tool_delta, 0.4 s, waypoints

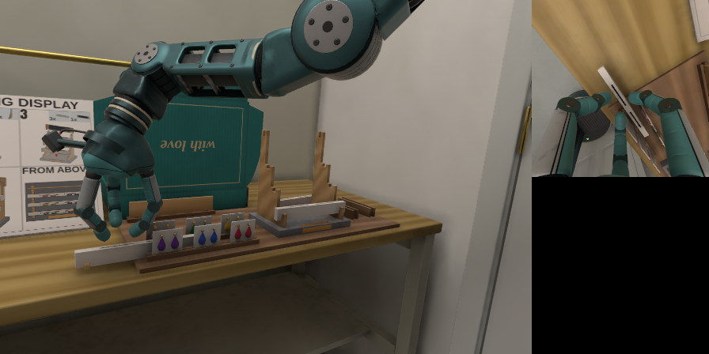R -214 185 502, -9 99 15, 49 -9 87, 31, tips 0 -24 153, 20 12 153, -21 12 152. Base. Camera 254, 1 19 98, 100 -6 0

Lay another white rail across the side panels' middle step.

R500500504500500500501t500499500i500500500m499500500 B500500500
